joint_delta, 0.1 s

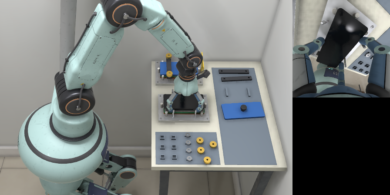R joints -15 11 125 -6 33 111, 344 100 51, 0 0 -100, -2 -100 0, 99, tips 0 -55 148, 50 30 146, -51 29 147. Torso joints 192. Base. Camera 194 -843 1209, 0 64 -77, 100 -1 -1

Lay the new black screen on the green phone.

R501503501500496500485t500508500i497495500m503495500 B500500500
